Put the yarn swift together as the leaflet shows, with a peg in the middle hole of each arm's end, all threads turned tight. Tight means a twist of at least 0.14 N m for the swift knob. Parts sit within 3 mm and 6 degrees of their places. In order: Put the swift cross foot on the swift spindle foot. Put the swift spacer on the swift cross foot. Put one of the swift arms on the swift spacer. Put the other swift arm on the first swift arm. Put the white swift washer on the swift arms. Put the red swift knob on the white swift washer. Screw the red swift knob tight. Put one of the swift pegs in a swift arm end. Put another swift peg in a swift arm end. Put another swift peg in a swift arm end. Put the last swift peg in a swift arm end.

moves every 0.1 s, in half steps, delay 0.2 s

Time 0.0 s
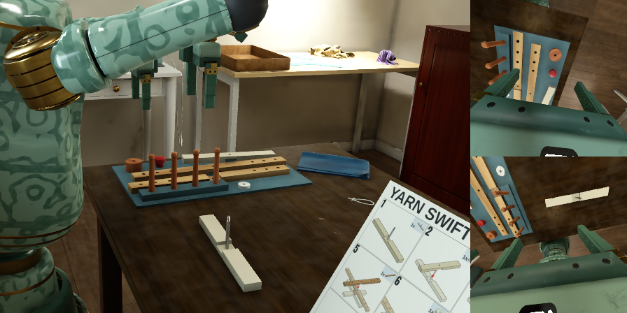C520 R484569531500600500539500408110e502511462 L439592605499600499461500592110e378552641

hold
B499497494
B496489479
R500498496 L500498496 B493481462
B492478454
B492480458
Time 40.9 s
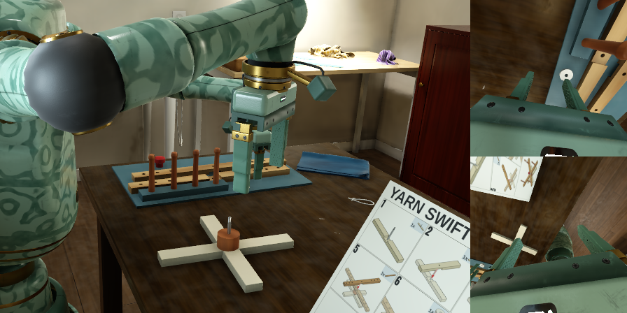C520 R512568423500600500455500411110e464526371 L514630584501600500458501591058e443572603

L438512566
L460514541
L480510519
hold
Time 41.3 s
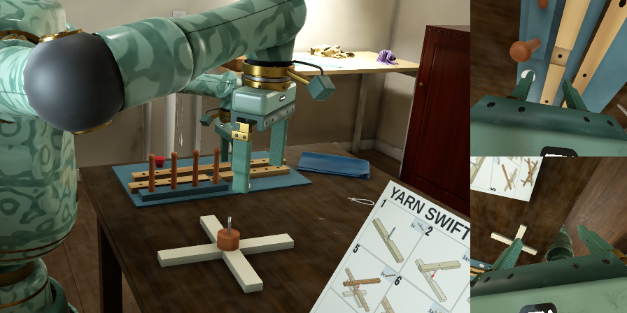C520 R511568423500600500455500411110e464526371 L501632598501600500458501591058e430572613

hold
hold
L498522501502500501494
L495544503
L496550501
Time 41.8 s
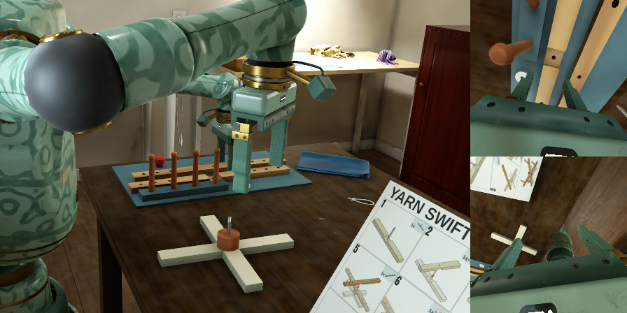C520 R511568423500600500455500411110e464526371 L500633599501600500458500591058e429573613

L500542500500502500500
L500524500
L500508500500500500500
L498500499
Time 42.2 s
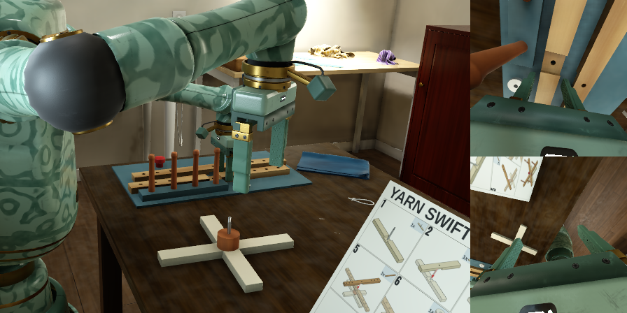C520 R511568423500600500455500411110e464526371 L500642599500600500458500591052e429576611

hold
L498498499500500500474
hold
hold
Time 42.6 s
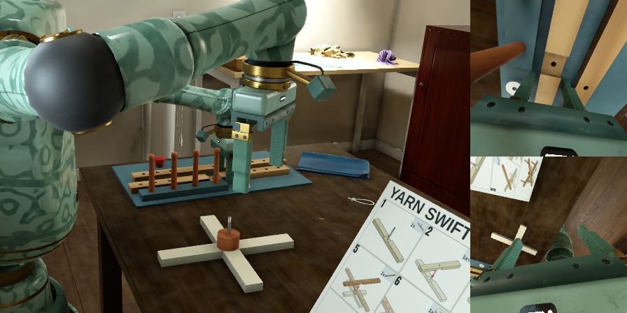C520 R512568423500600500455500411110e464526371 L499643599500600500458500591048e429577611

hold
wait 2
L500474500
L500446500
L500410500
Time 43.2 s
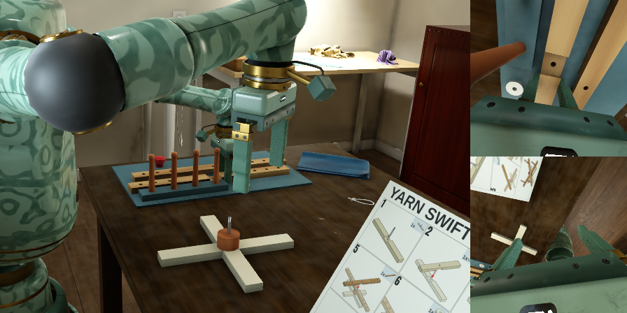C520 R512568423500600500455500411110e464526371 L499641599500600500458500591036e429576612

L500386494500502500500
L502374478500506500500
L502380457500512500500
L503398430499524502500
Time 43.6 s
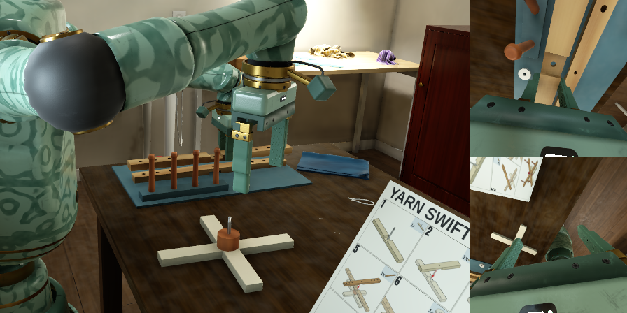C520 R511568423500600500455500411110e464526371 L500620597500600500460500592036e430567616

L506418404499534502500
L508438390500542500500
L507454386500548500500
L506468390500550500500e556494455
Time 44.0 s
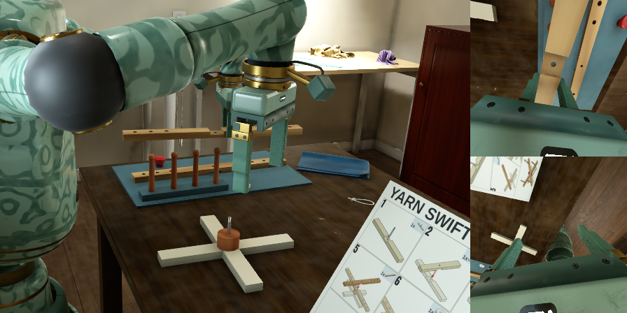C520 R512568423500600500455500411110e464526371 L501602579500600500482500598036e438558613

L507476394500550500500e553500450
L505486398499550502500e550504447
L504492404500550500500
L503498405500550500500
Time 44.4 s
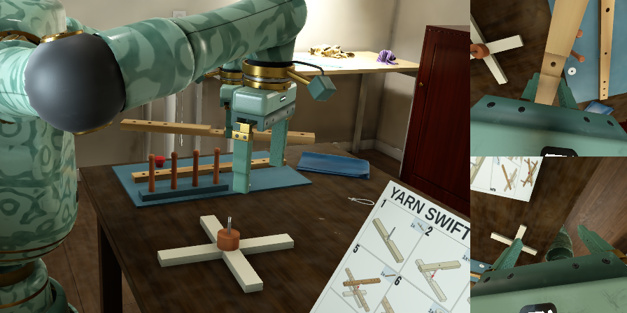C520 R512568423500600500455500411110e464526371 L502597556500600501520499598036e449558603

L505504406500550500500
L505510406500550500500e536522429
L504516404500550500500e531530424
L505524400500550500500
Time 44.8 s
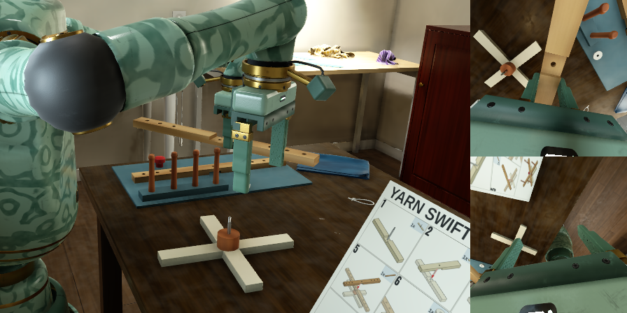C520 R512568423500600500455500411110e464526371 L503598536500600501555499584036e458560590

L505534398500548500500
L505544393500548500500
L506552390500546500500e505552393
L504562395498540499500
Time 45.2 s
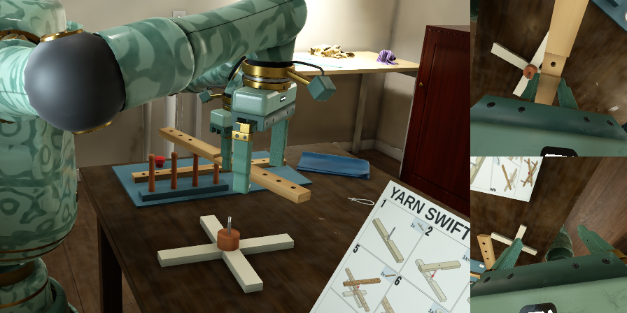C520 R512568423500600500455500411110e464526371 L505606514499600501582500558036e463567570

L503568407499530498500
L502558434501520498500
L501540459501512498500
L501520482
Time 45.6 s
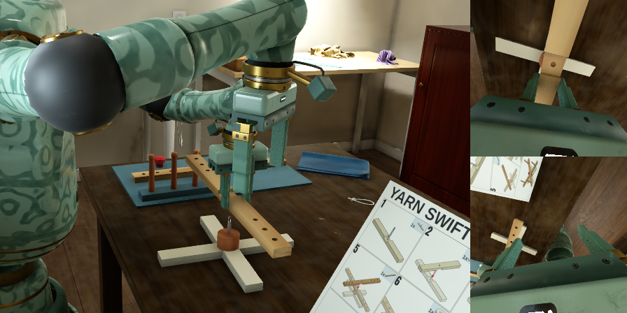C520 R512568423500600500455500411110e464526371 L506619495499600501593500536036e461577550

hold
hold
hold
hold
